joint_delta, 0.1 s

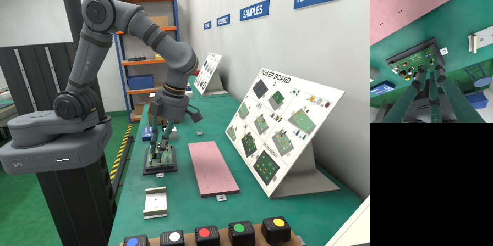R joints -84 10 24 108 -23 80 125, 143 394 61, -8 -33 -94, 95 27 -18, 20. Torso joints 664. Base. Camera 775 440 396, -93 7 -36, 10 99 -7

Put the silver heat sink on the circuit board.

R487462489478511507410523 B500500500
